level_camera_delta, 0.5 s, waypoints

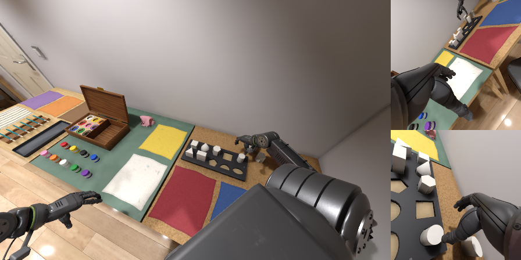R 266 621 446, -1 100 0, -42 0 91, 65, tips 12 1 105, 20 78 106, 5 78 105, -8 34 56, -18 33 50. L -389 533 107, 0 100 0, -60 0 -80, 81, tips 13 10 103, 18 -89 104, 3 -90 105, -11 -90 102, -24 -88 86. Base. Camera 1496, 0 72 69, 100 0 0

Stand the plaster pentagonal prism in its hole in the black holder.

R624507482500525498501t500500500i500500500m500500500l501499500 L500500500t500500500i500500500m500500500l500500500 B500500500
